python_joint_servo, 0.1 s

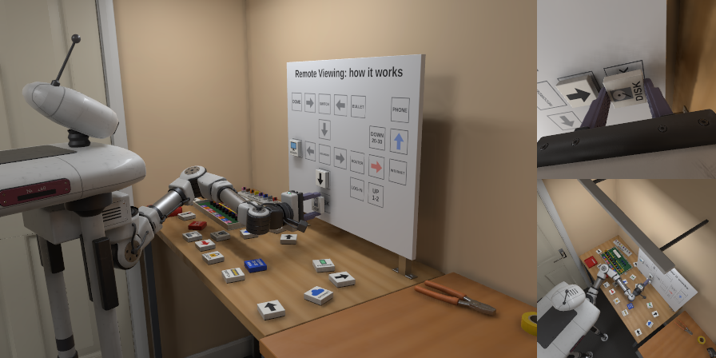R joints -18 109 89 123 163 97 -10, 739 -315 122, 99 -14 1, 1 -1 -100, 49. Torso joints 433. Base. Camera -317 -1136 523, 70 68 -23, 69 -72 -3
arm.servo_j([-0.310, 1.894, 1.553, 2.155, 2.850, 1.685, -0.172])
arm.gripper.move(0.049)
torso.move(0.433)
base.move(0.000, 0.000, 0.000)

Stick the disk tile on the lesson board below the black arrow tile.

arm.servo_j([-0.316, 1.897, 1.542, 2.149, 2.836, 1.673, -0.161])
arm.gripper.move(0.059)
